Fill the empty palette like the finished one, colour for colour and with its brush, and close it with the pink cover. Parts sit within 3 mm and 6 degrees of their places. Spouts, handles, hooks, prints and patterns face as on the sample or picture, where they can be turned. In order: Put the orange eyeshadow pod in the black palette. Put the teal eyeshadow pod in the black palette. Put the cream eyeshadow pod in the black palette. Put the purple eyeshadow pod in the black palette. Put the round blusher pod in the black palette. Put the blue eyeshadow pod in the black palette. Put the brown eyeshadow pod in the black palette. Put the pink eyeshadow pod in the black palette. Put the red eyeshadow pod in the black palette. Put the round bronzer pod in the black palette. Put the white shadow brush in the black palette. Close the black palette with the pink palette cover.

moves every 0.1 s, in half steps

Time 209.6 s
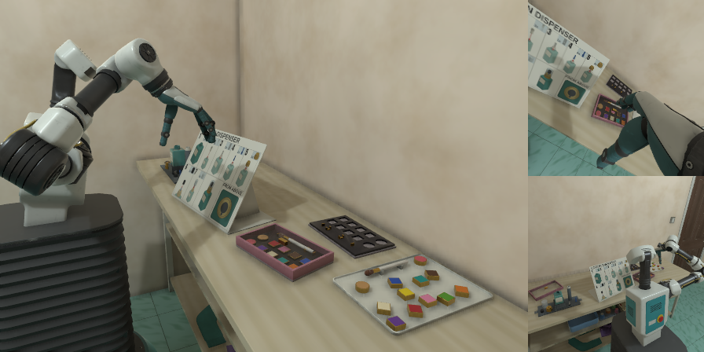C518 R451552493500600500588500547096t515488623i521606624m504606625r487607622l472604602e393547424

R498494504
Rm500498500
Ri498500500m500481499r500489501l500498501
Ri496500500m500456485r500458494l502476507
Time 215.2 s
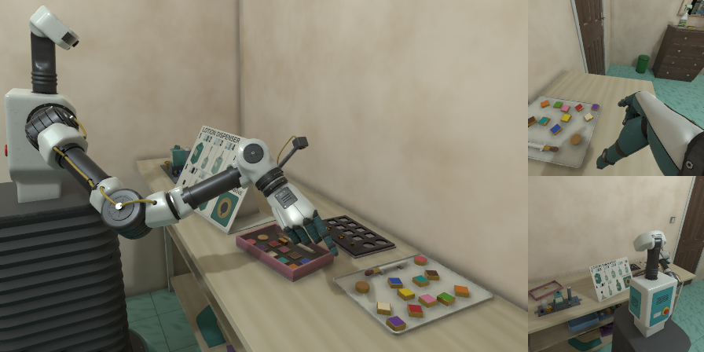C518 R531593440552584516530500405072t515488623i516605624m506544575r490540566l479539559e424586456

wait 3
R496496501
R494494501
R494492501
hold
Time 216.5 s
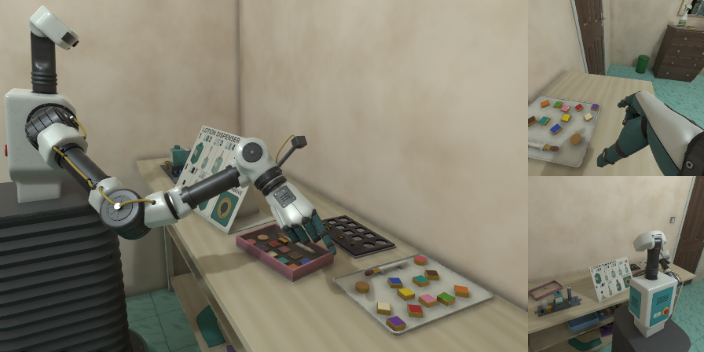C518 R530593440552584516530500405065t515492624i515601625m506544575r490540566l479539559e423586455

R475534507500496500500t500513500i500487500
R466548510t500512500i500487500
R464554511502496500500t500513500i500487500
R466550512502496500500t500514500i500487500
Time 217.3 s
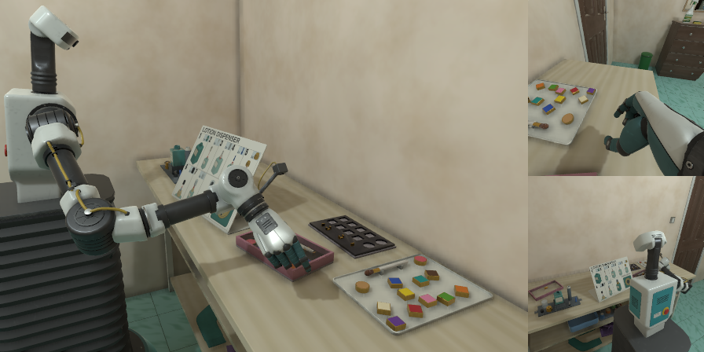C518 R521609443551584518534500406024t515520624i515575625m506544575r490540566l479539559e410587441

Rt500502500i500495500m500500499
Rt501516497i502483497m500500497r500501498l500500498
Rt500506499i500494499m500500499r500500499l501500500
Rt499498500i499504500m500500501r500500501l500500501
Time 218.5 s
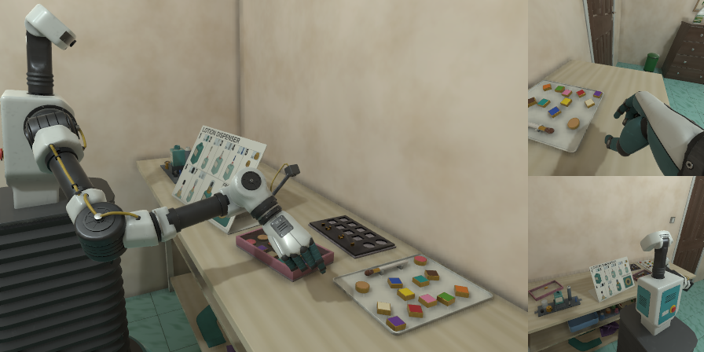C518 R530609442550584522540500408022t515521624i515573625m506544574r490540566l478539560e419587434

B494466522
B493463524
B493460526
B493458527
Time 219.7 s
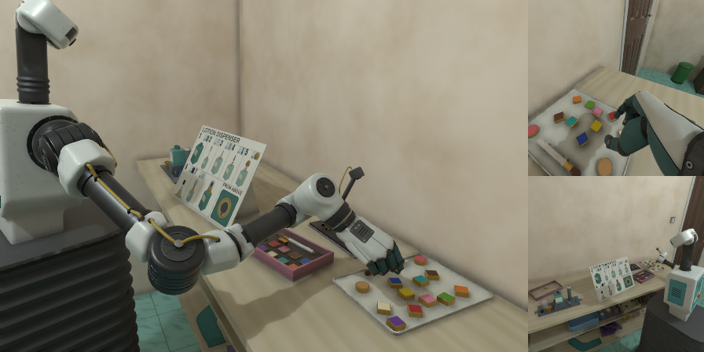C518 R569609442543584533561500421022t515521624i515573625m506544574r490540566l478539560e464587406

B492452531
B492453530
B492456529
B493457528
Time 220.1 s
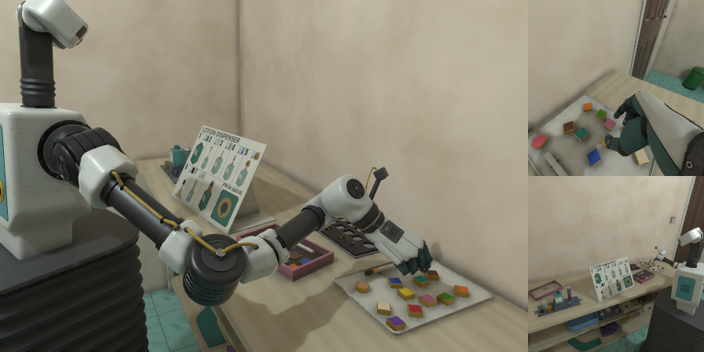C518 R583609444539584537568500427022t515521624i515573625m506544574r490540566l478539560e481587400

B493459527
B493462524
B493465523
B494468521
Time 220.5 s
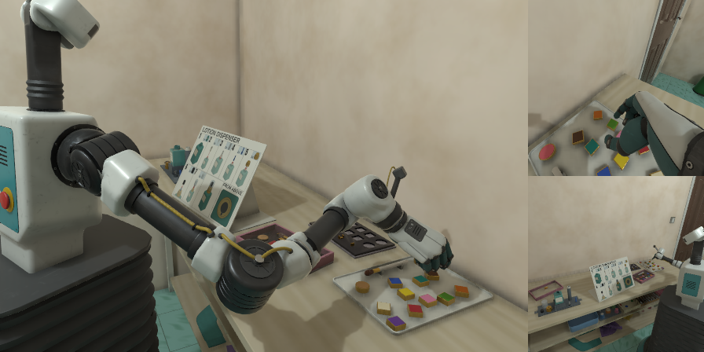C518 R594609447537584540573500432022t515521624i515573625m506544574r490540566l478539560e496587395

B495471519
B496474516
B496478514
B497483511
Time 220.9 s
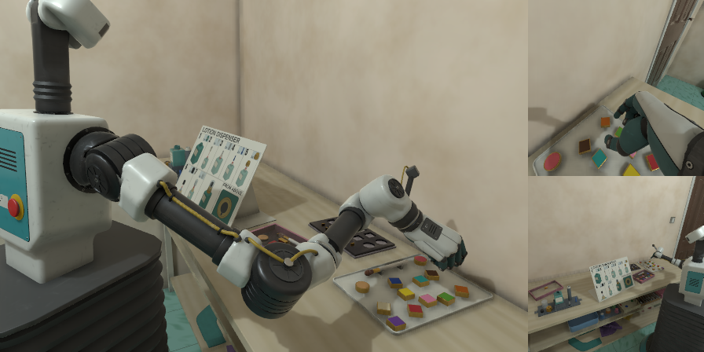C518 R602609450535584542577500436022t515521624i515573625m506544574r490540566l478539560e506587393

B497487509
B498491506
B499495503
hold
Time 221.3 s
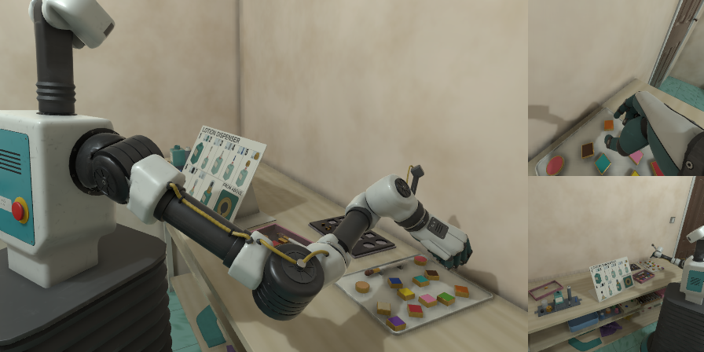C518 R605609451534584542578500437022t515521624i515573625m506544574r490540566l478539560e510587392

hold
hold
hold
hold
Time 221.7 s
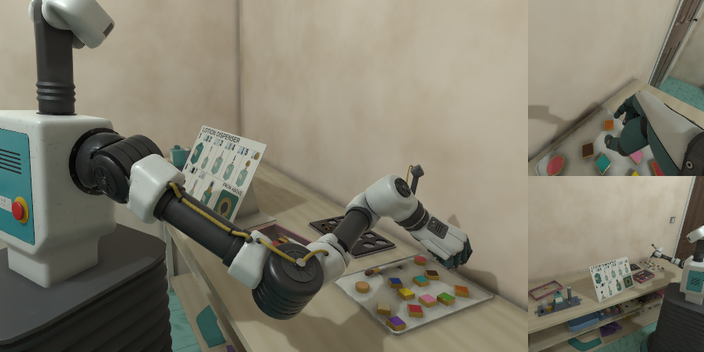C518 R605609451534584542578500437022t515521624i515573625m506544574r490540566l478539560e510587392

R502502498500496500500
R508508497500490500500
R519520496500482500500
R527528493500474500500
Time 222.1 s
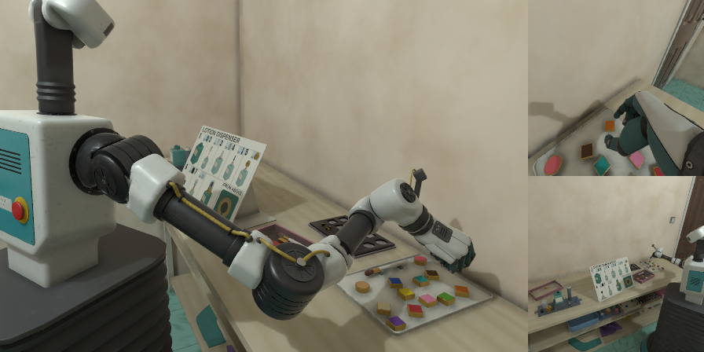C518 R607611451531584544582500443022t515521624i515573625m506544574r490540566l478539560e510587391

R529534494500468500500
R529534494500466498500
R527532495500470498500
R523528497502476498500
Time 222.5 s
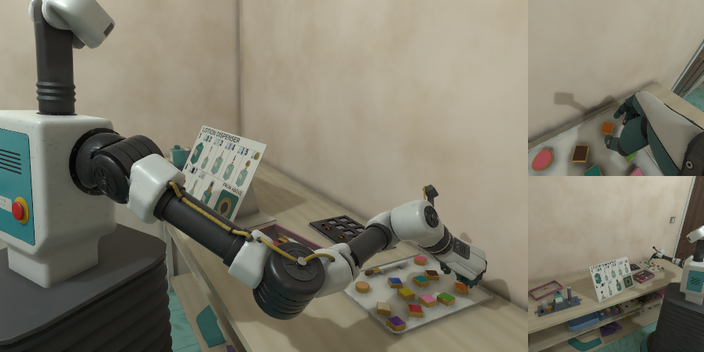C518 R613619450520584550593500462022t515521624i515573625m506544574r490540566l478539560e510587392

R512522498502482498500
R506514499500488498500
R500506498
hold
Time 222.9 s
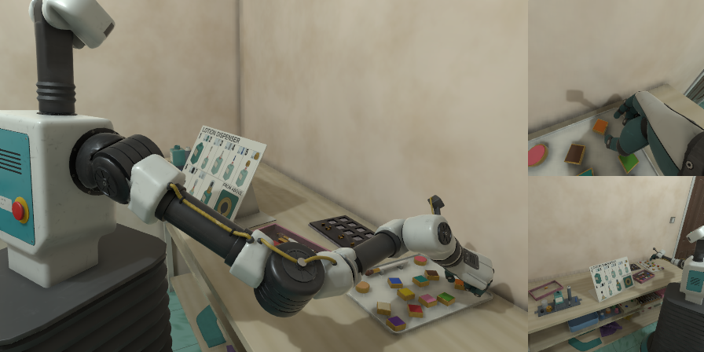C518 R615623450516584552596500471022t515521624i515573625m506544574r490540566l478539560e511588394

hold
hold
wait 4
R499492506
R502490514
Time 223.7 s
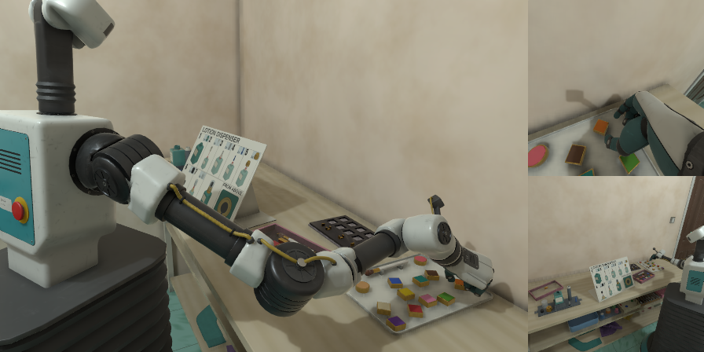C518 R615623450516584552596500471022t515521624i515573625m506544574r490540566l478539560e511588395

R507490527
R508490531502498500500
R507496527
R502500516
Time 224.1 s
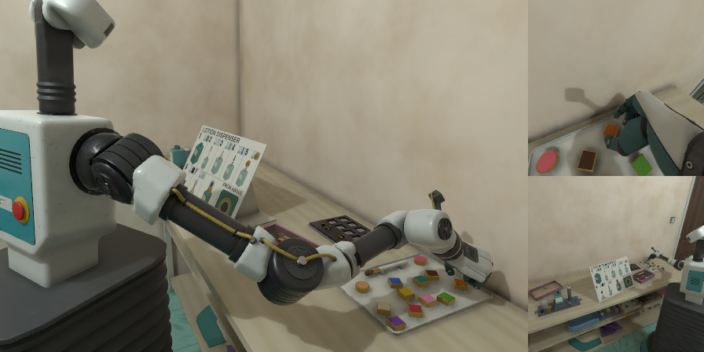C518 R618622456515584553596500472022t515521624i515573625m506544574r490540566l478539560e511590403

R499502508
hold
R496494499500500500500
hold
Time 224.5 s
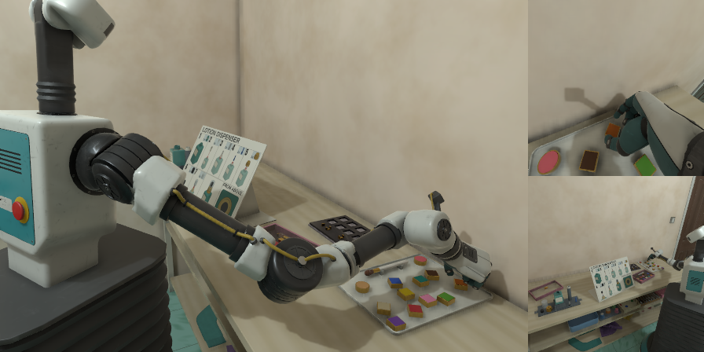C518 R618623457515584553596500472022t515521624i515573625m506544574r490540566l478539560e511591405

hold
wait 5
R498508498500504500500
R498518498498506498500
R496524499
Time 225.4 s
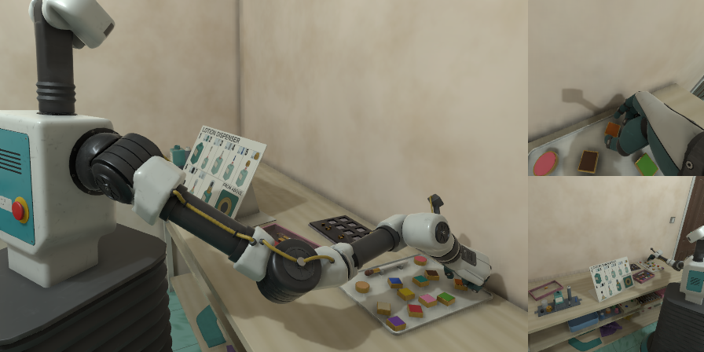C518 R618626457517584552595500469022t515521624i515573625m506544574r490540566l478539560e511592406

R496522499
R496512498
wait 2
Rt500504500i500496500
hold
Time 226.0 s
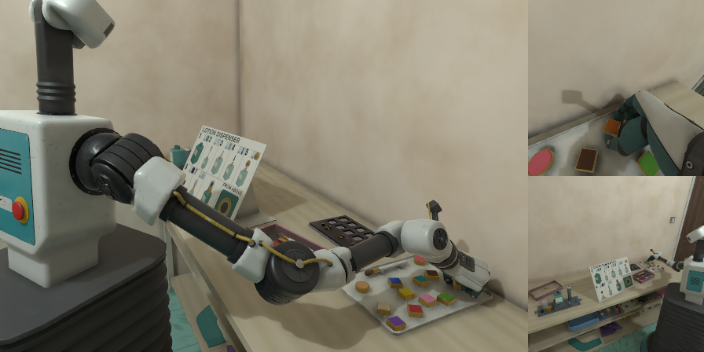C518 R618629456517584552595499469021t515522624i515572625m506544574r490540566l478539560e510593407

Rt500504500
Rt500503500i500496500
Rt500503500i500496500
Rt500503500
Rt500499500i500501500
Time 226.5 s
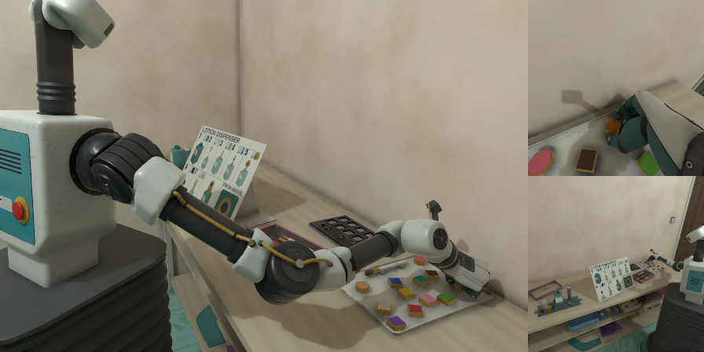C518 R618629456517584552595499469014t515527624i515567625m506544574r490540566l478539560e510593407

Rt500504499i501495499m500500499r500500499l501500499
Rt500510498i501490498m500500497r500500497l501500497
Rt501514496i502486496
Rm500500497r500500497
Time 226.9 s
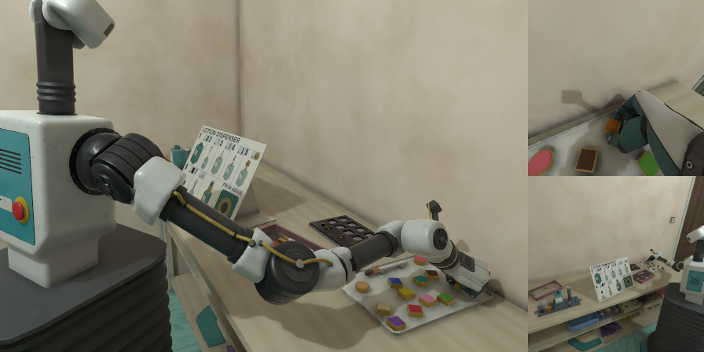C518 R618629456517584552595499469012t515528624i516566625m506544571r490540563l479539557e510593407

Rt501514496i501487496m500500497r500500497l501500498
Rm500500497l501500498
Rt501513497m500500497r500500497l500500498
Ri502487497m500500497r500500497l500500498
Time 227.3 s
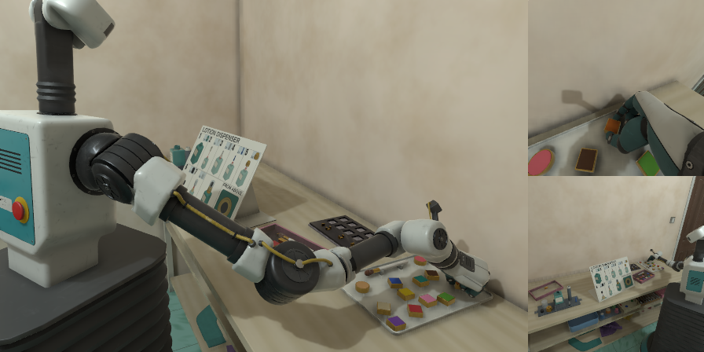C518 R618629456517584552595499469012t515528624i515566625m506544568r490540560l479539555e510593407

hold
R496488499m500500497r500501497l500501498
R496474501
R490460513500498500500
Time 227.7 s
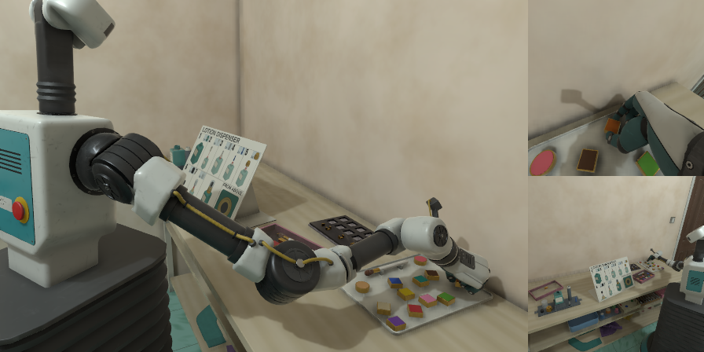C518 R618626457517584552595499469012t515528624i515566625m506544565r490541557l479540553e510593407

R478452533500492498500m500501498r500501499l500501498
R464458558498486498500
R451472580497480496500
R443484597495476495500r499501499
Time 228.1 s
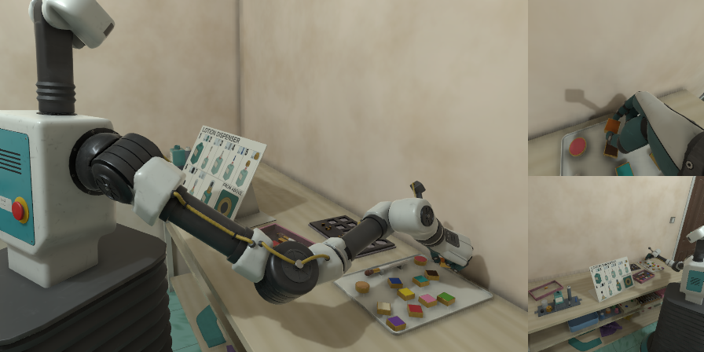C518 R612620467514584552597498477012t515528624i515566625m506545563r490541557l478541551e510594408

R440490601495476495500
R443488599497476496500
R440488601497474494500
R441490599497474494500
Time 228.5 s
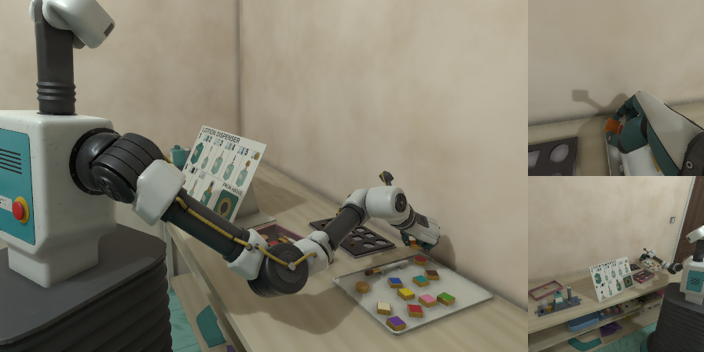C518 R599618490508586551600493497012t515528624i515566625m506545563r490542556l478541551e506599419

R441492599497476496500
R443494599497476496500
R442496601497476496500
R442498601495476493500
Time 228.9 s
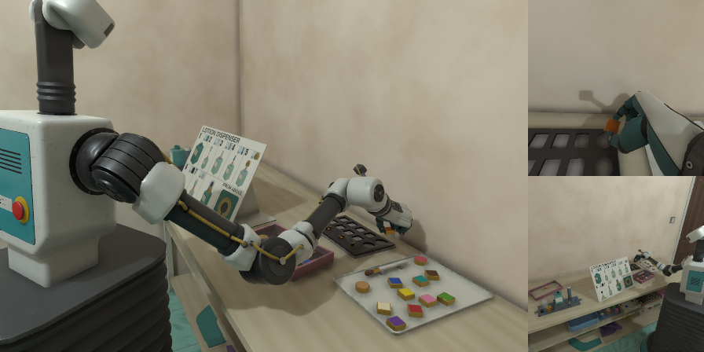C518 R588618510502587549599490514012t515528624i515566625m506545563r490542556l478541551e501603433

R441498599495476493500
R441498599497476494500
R443500599497476496500
R443500599497476496500
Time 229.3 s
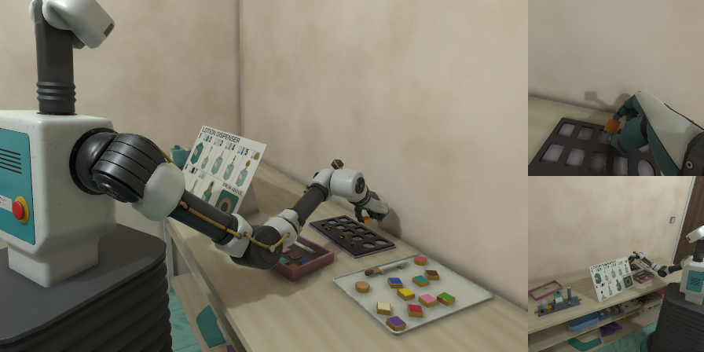C518 R577619528498588547595487529012t515528624i515566625m506545563r490542556l478541551e495602449

R443500595497476496500
R448502586497478496500
R459504569497482496500
R469510548499488496500
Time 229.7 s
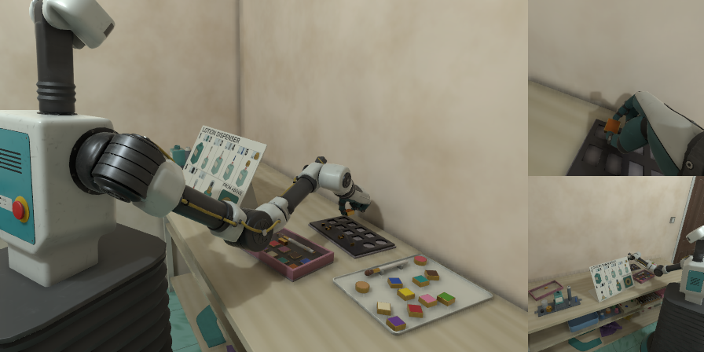C518 R567620546494590543589485543012t515528624i515566625m506545563r490542556l478541551e490598462

R480516528500494498500
R490514513
hold
hold
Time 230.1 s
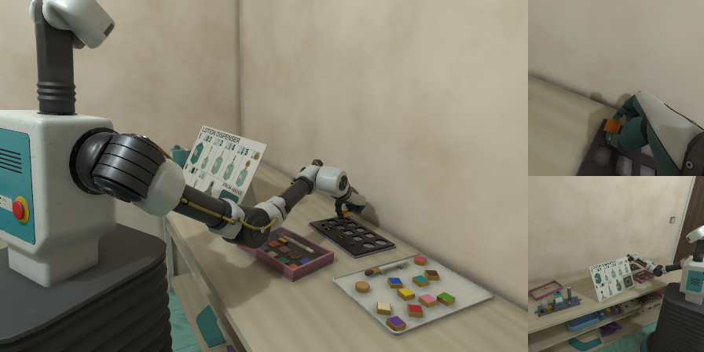C518 R565623550493590543588485546012t515528624i515566625m506545563r490542556l478541551e488597464

hold
R496498498
hold
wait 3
R498498500
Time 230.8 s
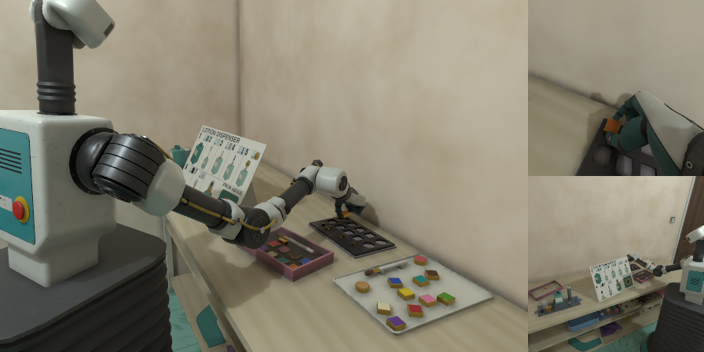C518 R565624550493590543588485545012t515528624i515566625m506545563r490542556l478541551e488597464

R500502502500500498500
R498504502
R496506499
R496504499
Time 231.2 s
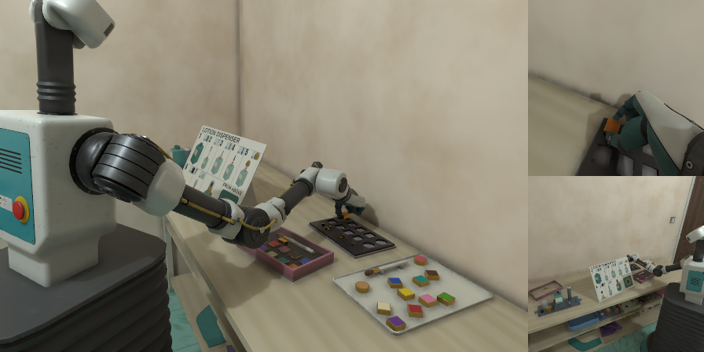C518 R565625550494590543588484546012t515528624i515566625m506545563r490542556l478541551e488597464

R496502499
R494500499
R492500499
R492498499502500502500
